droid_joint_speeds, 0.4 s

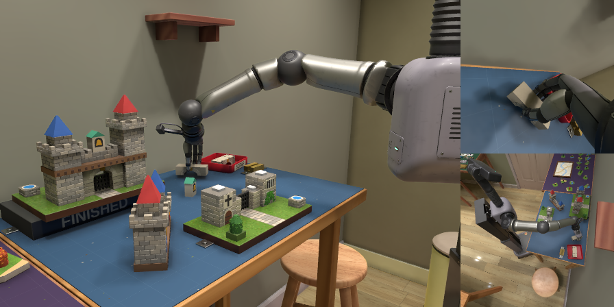R joints 106 34 38 60 86 70 -64, 606 -377 35, 7 0 -100, 4 -100 0, 30, tips 13 17 105, 18 59 106, 3 59 105, -11 58 102. Torso joints 809. Base. Camera 344 741 352, 12 -96 -24, -99 -12 0

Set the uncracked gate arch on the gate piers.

[0.59, 0.20, -0.08, 1.12, -0.28, 0.07, 0.21, 0.82, 0.000, 0.000, 0.000, 0.000, 0.000, 0.000, 0.000, 0.000, 0.000, 0.000, 0.000, 0.000, 0.000, 0.000, 0.000, 0.000]
